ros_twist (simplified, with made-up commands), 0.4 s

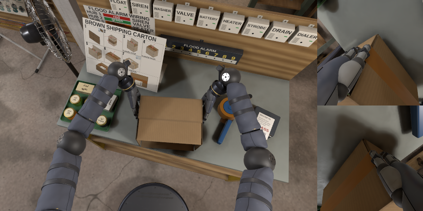R 582 -144 165, -14 92 -36, -38 -39 -84, 32, tips 55 104 75, 27 145 94, 5 156 99, -18 147 95, -40 123 84. L 585 12 162, -17 -91 -37, 37 -41 84, 30, tips 56 -104 74, 27 -143 97, 4 -154 101, -18 -145 97, -40 -123 86. Base. Camera 242 -37 992, 37 3 -93, 5 -100 -1

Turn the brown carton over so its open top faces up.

right_twist: {linear: {x: -0.001, y: -0.006, z: -0.037}, angular: {x: -0.03, y: 0.05, z: 0.01}}
right_gripper: {position: 0.015}
right_thumb: {thumb_x: 0.000, thumb_y: 0.000, thumb_z: 0.000}
right_index: {index_x: -0.001, index_y: -0.005, index_z: 0.005}
right_middle: {middle_x: -0.002, middle_y: -0.007, middle_z: 0.006}
right_ring: {ring_x: -0.001, ring_y: -0.003, ring_z: 0.003}
right_little: {little_x: 0.000, little_y: -0.002, little_z: 0.003}
left_twist: {linear: {x: 0.002, y: 0.007, z: -0.034}, angular: {x: 0.03, y: 0.05, z: -0.01}}
left_gripper: {position: 0.015}
left_thumb: {thumb_x: 0.000, thumb_y: 0.000, thumb_z: 0.000}
left_index: {index_x: 0.000, index_y: 0.000, index_z: 0.000}
left_middle: {middle_x: 0.000, middle_y: 0.003, middle_z: 0.003}
left_ring: {ring_x: 0.000, ring_y: 0.000, ring_z: 0.000}
left_little: {little_x: 0.000, little_y: -0.004, little_z: -0.003}
cmd_vel: {linear: {x: 0.000, y: 0.000}, angular: {z: 0.000}}
